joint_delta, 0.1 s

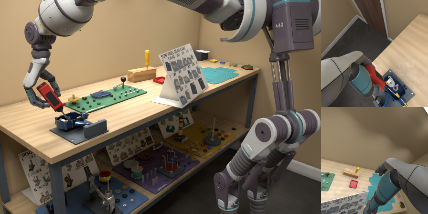R joints 119 21 -63 112 70 -114 81, 597 68 567, 0 0 -100, 100 0 0, 119, tips 21 -14 152, 30 130 154, 6 130 155. L joints 63 115 -80 88 105 -58 73, 262 879 167, 7 -51 -86, 19 -84 51, 36, tips 21 -29 153, 29 -84 154, 6 -86 154. Torso joints 500. Base. Camera -923 989 584, 83 -42 -37, -44 -90 3

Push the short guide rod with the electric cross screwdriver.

R500501501501500500500500t500500500 L504509496511499512503485t503466490i500522493m501513495 B500500500
